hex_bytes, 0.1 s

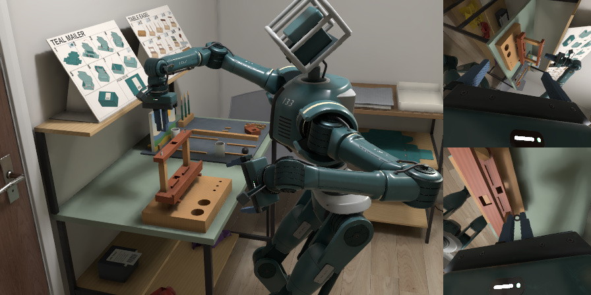R -218 566 1512, 3 100 -2, -94 4 35, 14. L 29 563 1058, -50 49 71, -27 -87 41, 110. Base. Camera 835, -1 39 92, 100 3 0

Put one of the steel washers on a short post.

8FB7477D87F97EB89AFFF800800800800800800000800800800
